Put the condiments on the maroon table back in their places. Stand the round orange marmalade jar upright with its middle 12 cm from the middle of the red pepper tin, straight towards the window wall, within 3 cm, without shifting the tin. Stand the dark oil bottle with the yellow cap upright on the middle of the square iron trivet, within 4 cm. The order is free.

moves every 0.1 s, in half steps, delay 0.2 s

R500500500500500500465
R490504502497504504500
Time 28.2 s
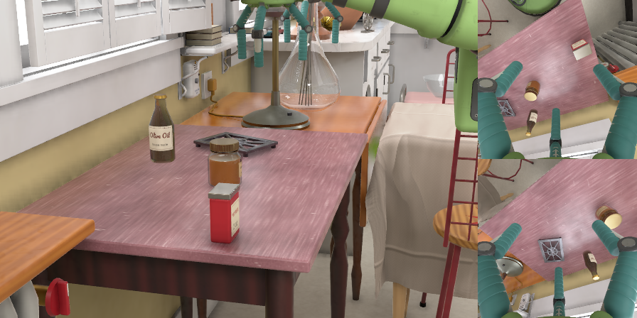C516 R536543614500600500473500404102e602497631 L512541530500600500473500404102e507500462

R476510509493512508500
R457518516489522514500
R441522521485528520500
R434524525483532524500
R432526525483532524500
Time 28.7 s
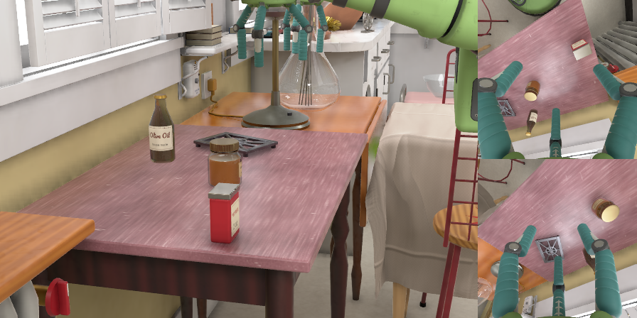C516 R529546616492600494462492408067e601499632 L512540530500600500473500404102e507500462

R432526525483534524500
R431526526483534524500
R428526525481534525500e492510502
R428526525481534525500
R431524526482534526500
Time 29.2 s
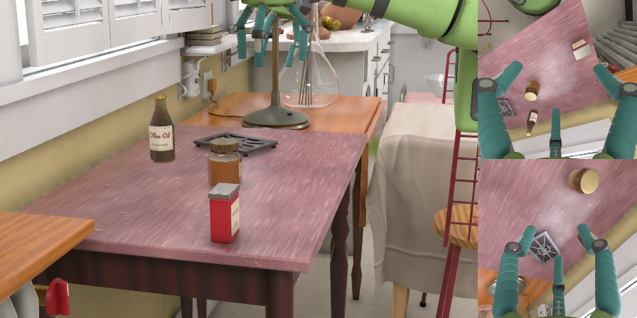C516 R511552622469594484442468425067e599503632 L512540530500600500473500404102e507500462

R431526526483534526500
R431524526483534526500
R431524526483534524500
R431524526481534525500
R431524526481534525500
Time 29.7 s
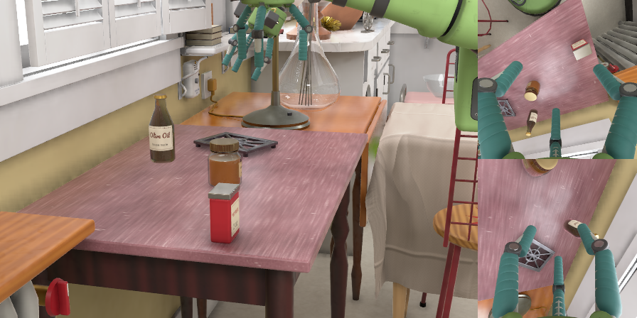C516 R497557628450585483433449446067e595506633 L512541530500600500473500404102e507499462

R431524526481534525500
R431524528483534524500
R431524528483534526500e466516494
R431524526483534526500e467516491
R436522524483532524500e463520491
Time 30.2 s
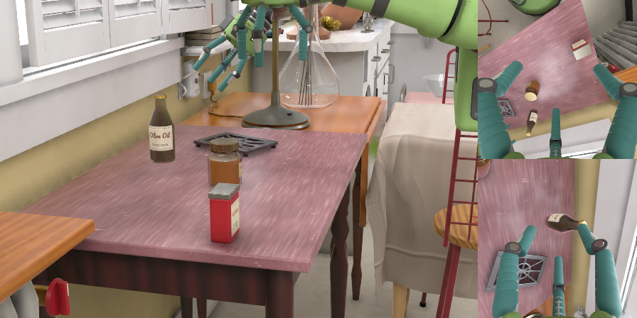C516 R480564635429570488434429476067e589511632 L512541530500600500473500404102e507499462

R442520523485528520500e466520489
R454516520488522517500e467520491
R465512515491516513500e474516492
R479506508494512510500
R490502502
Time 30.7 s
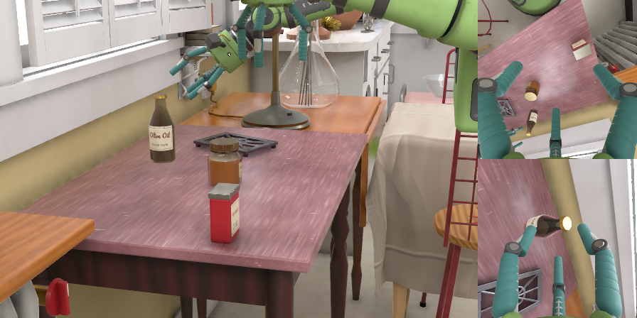C516 R469567639419559495441419495067e581515630 L512540530500600500473500404102e507500462

hold
hold
hold
R479514499
R457528498
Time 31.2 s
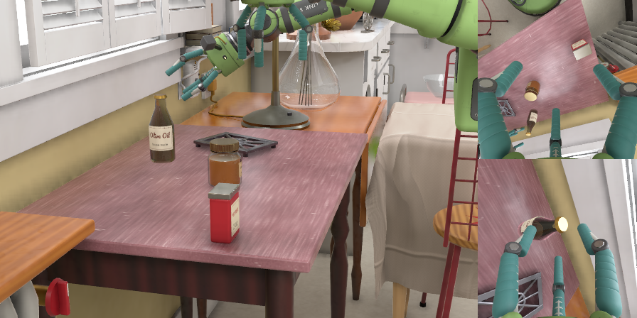C516 R468568640418557496443418498067e580515629 L512541530500600500473500404102e507500462

R441542497
R437544499
R448538498
R462526498
R480514501
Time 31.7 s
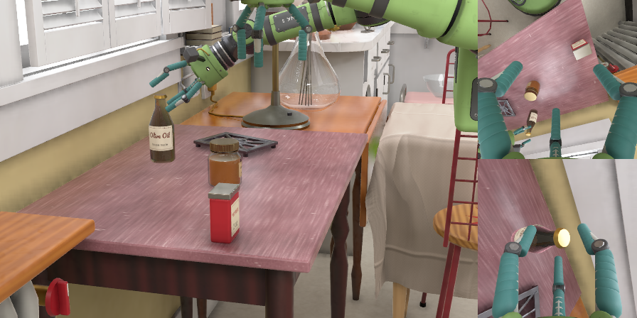C516 R456576639418557496443418498067e568525623 L511541530500600500473500404102e507500462

hold
hold
R500500500500500500460
R500500500500500500460
R500500500500500500460
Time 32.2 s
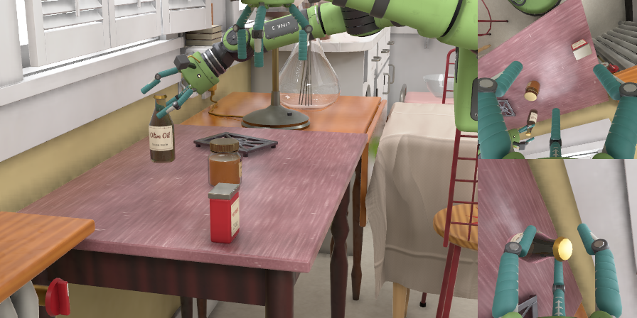C516 R454578639418557496443418498062e565527620 L512540530500600500473500404102e507500462

R499500498500500500477
hold
hold
hold
hold
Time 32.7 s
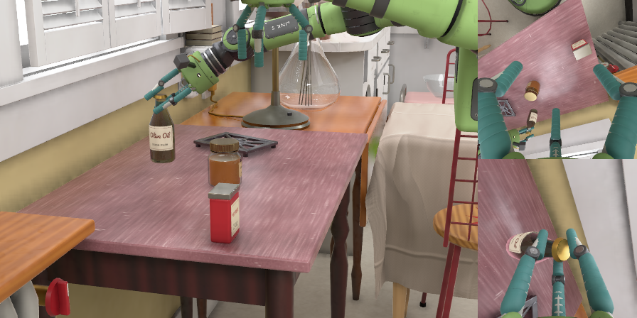C516 R453577639418557496443418498032e565527620 L512540530500600500473500404102e507500462

R512478507
R529454519502502499500
R555436540502506499500
R579434553501508502500
R602454565499508503500
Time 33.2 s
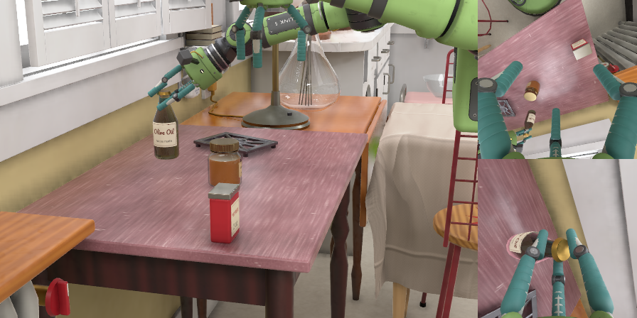C516 R458572642419558498442419498031e570522624 L511541531500600500473500404102e507500462

R608476568499508503500
R607490571500508500500
R603496568500506500500
R594496564500506500500
R583500554
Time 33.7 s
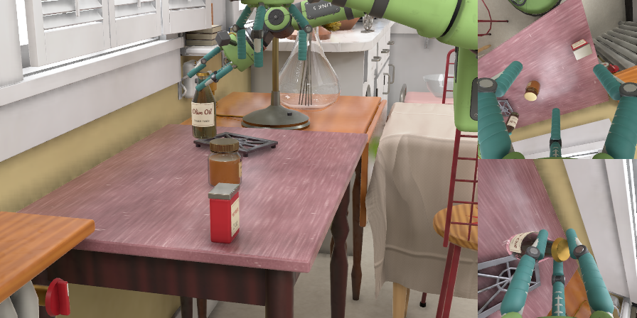C516 R481567658419558503442419502031e592518633 L511541531500600500473500404102e507500462

R564504541501504502500
R545508530
R523504516
R509500505500502500500
hold
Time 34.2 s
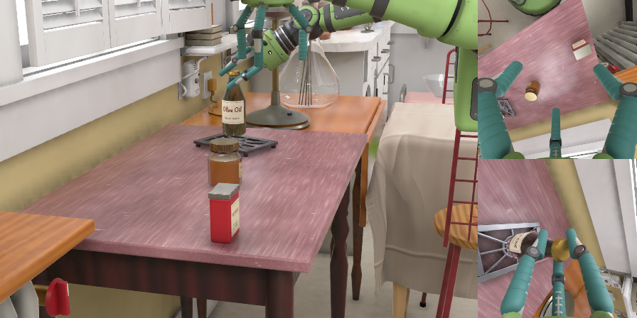C516 R495569667418557505443418504031e603520635 L511541531500600500473500404102e507500462

hold
R502496499
R502500499
R502510499
R502520499
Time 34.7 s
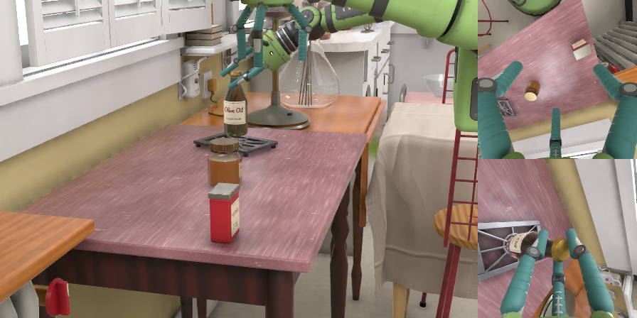C516 R495569668418558506443418504031e604520635 L511541531500600500473500404102e507500462

R501522497
R501518497
hold
hold
hold
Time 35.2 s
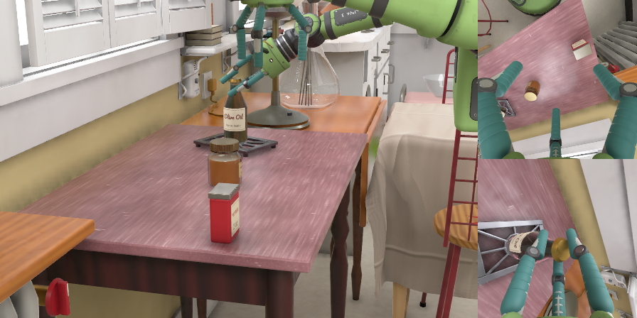C516 R495573667418557506443418504031e603522635 L511541530500600500473500404102e507500462

hold
R500498500
hold
hold
hold
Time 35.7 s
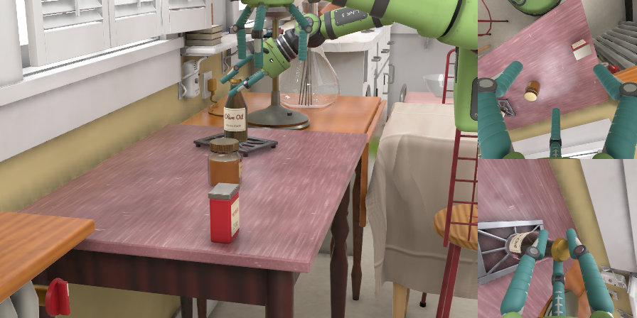C516 R495573667418557506443418504031e603522635 L512541530500600500473500404102e507500462

hold
hold
hold
hold
R502498499500500500528
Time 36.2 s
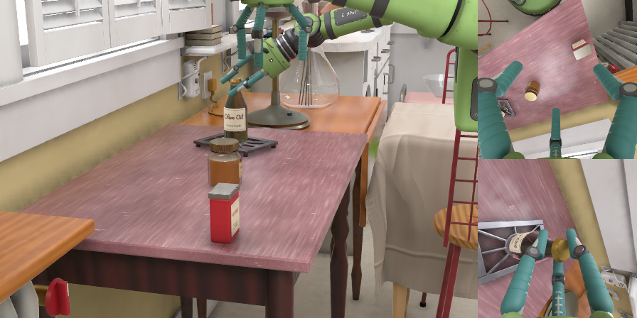C516 R495573667418558506443418504031e603522635 L512541530500600500473500404102e507500462

R500500500
hold
hold
hold
hold
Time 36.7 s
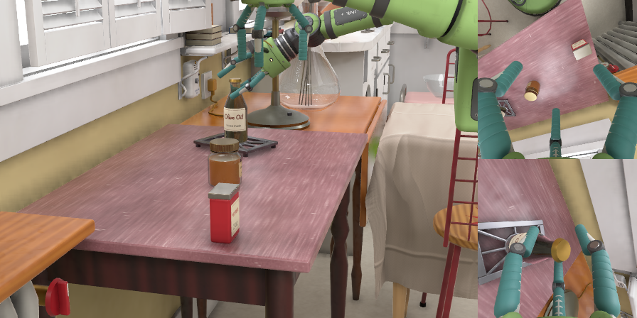C516 R495573667418557506443418504059e603522635 L512540530500600500473500404102e507500462

hold
R504498498500500500540
R517492499492502497540
R530484499483506493540
R543476493474510488528
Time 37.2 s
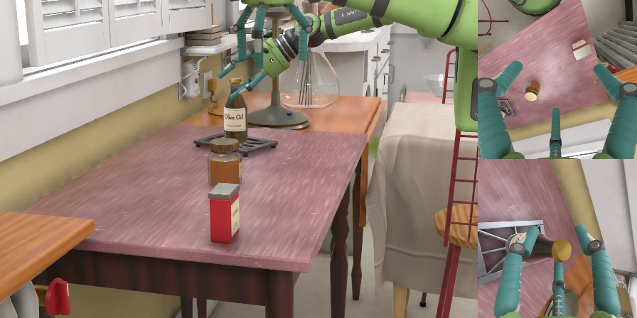C516 R496573667419558505442419505074e603522635 L511541530500600500473500404102e507500462

R548470484468514484500
R546474476465516481500
R538482469463516482500
R524492458463516482500
R513498447463514482500
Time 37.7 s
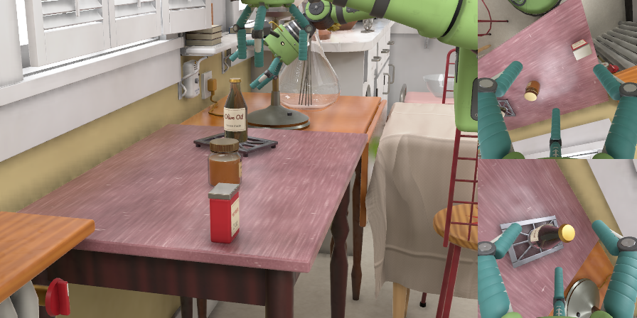C516 R506567663426568498435430531102e611519635 L512540530500600500473500404102e507500462

R500506436463514482500
R494512427463514482500
R490518423463516482500
R488520424463516482500
R487520422463514482500
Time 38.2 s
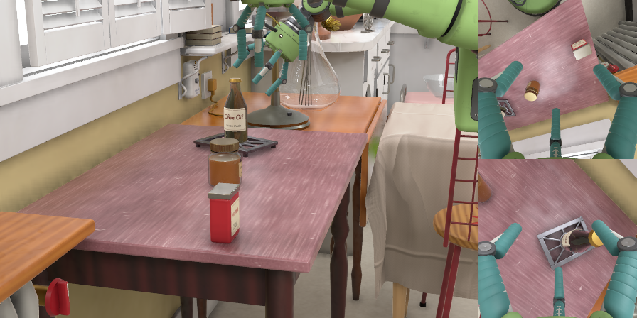C516 R507569649435575485432453557101e609518635 L512541530500600500473500404102e507500462

R487518422464514484500
R487518422464514484500e477494498
R487518422463516482500e472492498
R487518422463516482500
R487518422463516482500
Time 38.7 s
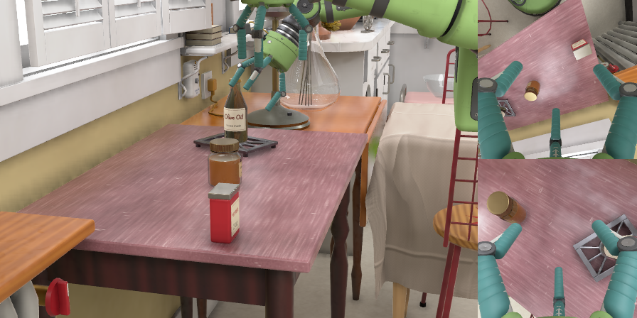C516 R504573631443577470436482575102e604517635 L512540530500600500473500404102e507499462

R488518424464514484500
R487518422464514484500
R487518422464514484500
R486516425464514484500
R488514433468514484500
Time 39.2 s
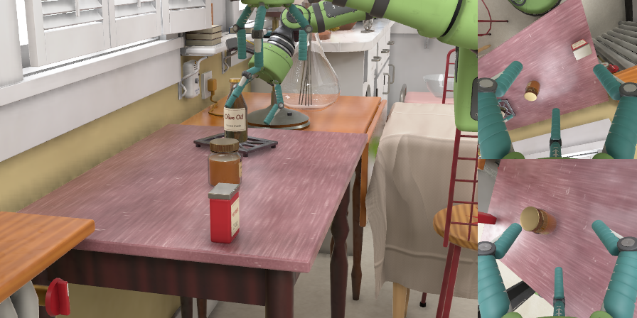C516 R501577613449573455445513583101e598518634 L512540530500600500473500404102e507499462

R490514443472512487500
R494510454478508491500
R495508467484506494500
R498502481491504495500
hold
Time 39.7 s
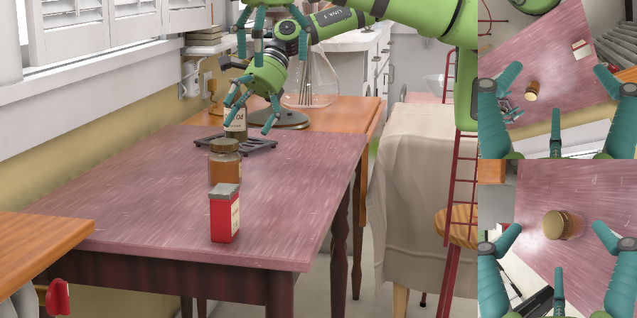C516 R499580600452567444455536582102e593520633 L512540530500600500473500404102e507499462

hold
hold
R490514489e483498497
R477530475
R467544463
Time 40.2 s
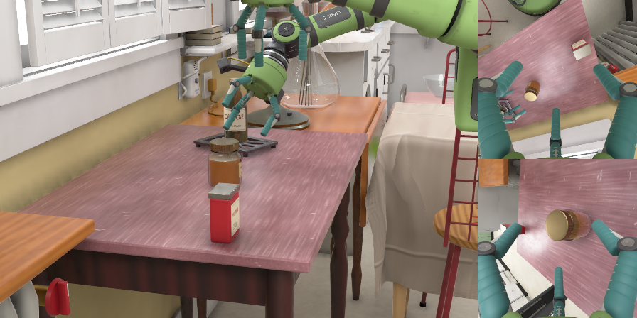C516 R498581599452567443456538582102e592520633 L512540530500600500473500404102e507499462

R464550457
R465548459
R469542464
R476532472
R482524480
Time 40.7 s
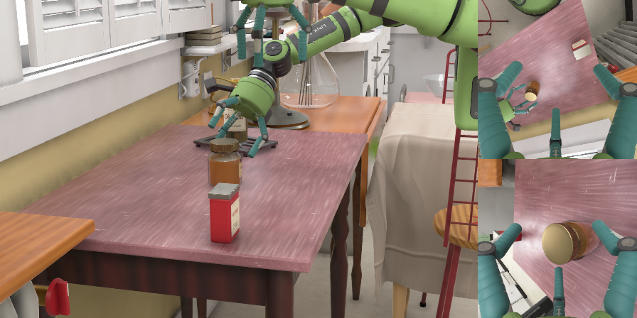C516 R491591590452567443456538582102e581524630 L512541530500600500473500404102e507499462

R490514489
R496506495
hold
R500500500501500502464
hold
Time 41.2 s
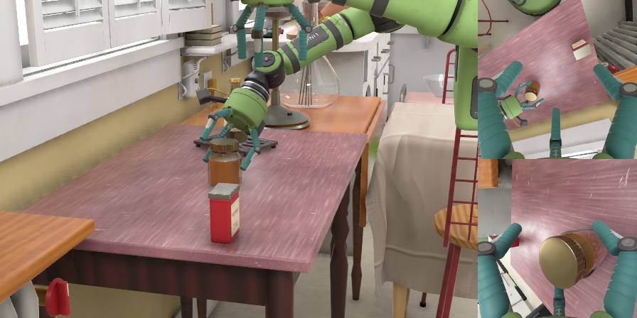C516 R488594587452567443456537582102e578526628 L512541530500600500473500404102e507499462

hold
hold
hold
hold
hold
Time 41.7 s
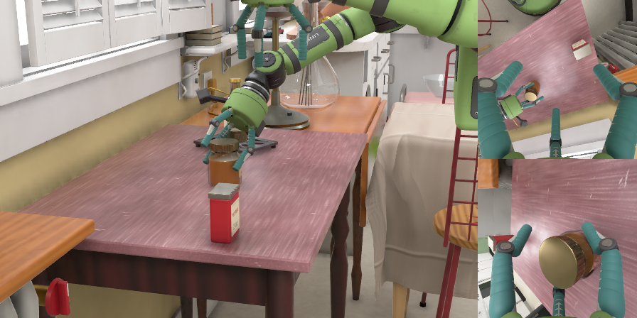C516 R488594587451567444456537582078e578526628 L512541530500600500473500404102e507499462

hold
R494484483
R486468462499498498500
R469458431
R460462411500498500500e443464474
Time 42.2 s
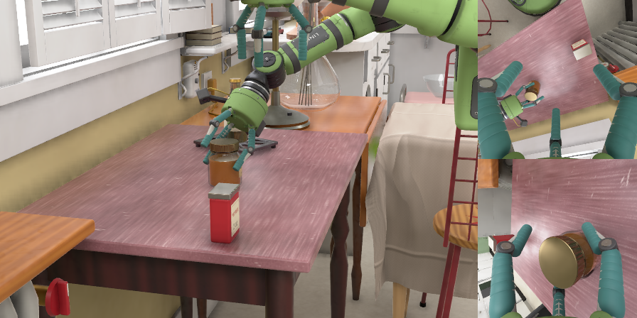C516 R487593584452567443456537581078e577525628 L511541531500600500473500404102e507499462

R456476393501498502500
R453488392501498502500
R455494391500496500500
R455496391
R455496391
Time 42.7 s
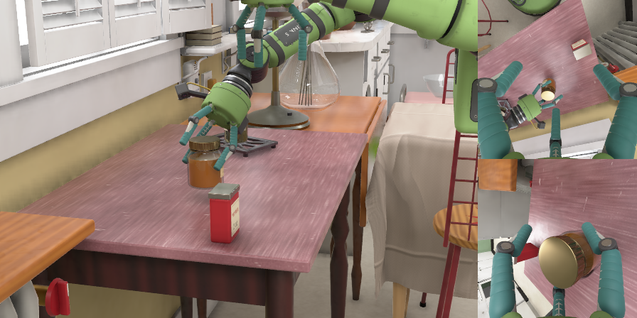C516 R477588561453567442454537580078e562519619 L511540530500600500473500404102e507500462

R452496390503498501500
R453498392
R456498394500498500500
R462500407500498500500
R467504421
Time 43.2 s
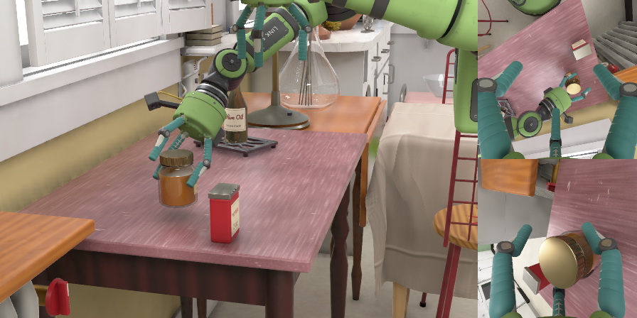C516 R466588533455567441452537579078e546518601 L511541530500600500473500404102e507500462

R474506441
R485508459
R492506479
hold
R500498500
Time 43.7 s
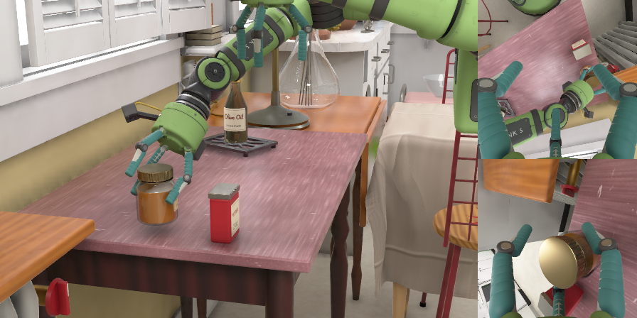C516 R461590522455567441452537579078e540520590 L511541530500600500473500404102e507500462

hold
hold
hold
R501510502
R501522502
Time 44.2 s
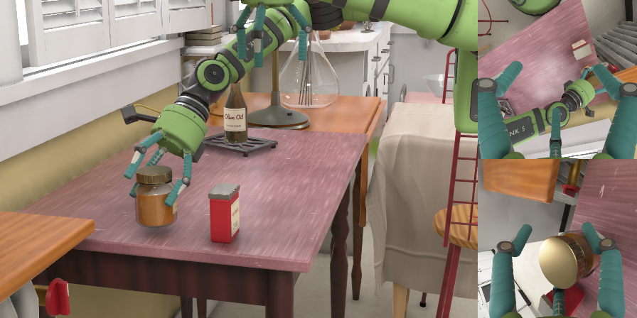C516 R461590522455567441452537579078e540520589 L511541530500600500473500404102e507500462

R502526499
R502520499
hold
hold
R501502502
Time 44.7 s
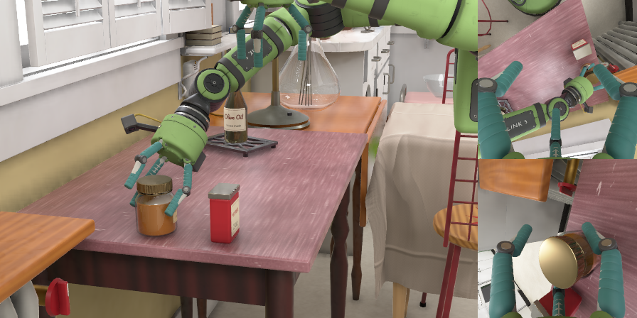C516 R461594522455567441452537579078e539524589 L511541530500600500473500404102e507500462

hold
hold
R500498500
R500498500500500500500
hold
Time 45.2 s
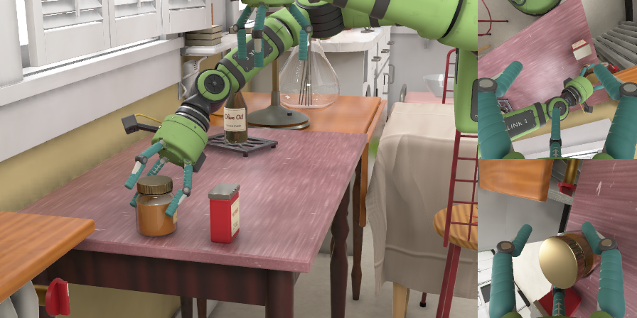C516 R461594522455567441452537579078e539524589 L512541530500600500473500404102e507500462

hold
hold
hold
hold
hold
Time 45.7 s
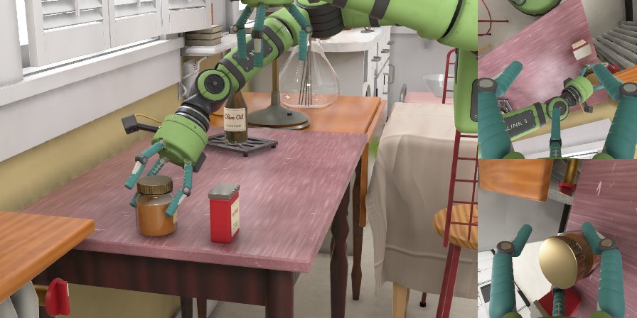C516 R461594522455567441452537579078e540524589 L512541530500600500473500404102e507500462

R500500500500500500517
hold
hold
hold
R504496503
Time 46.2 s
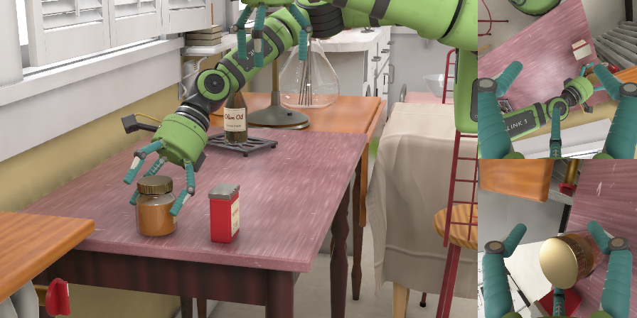C516 R461594522454567441452537579095e539524589 L512540530500600500473500404102e507500462

R511478515
R521452530
R531424543
R538408548
R536408543
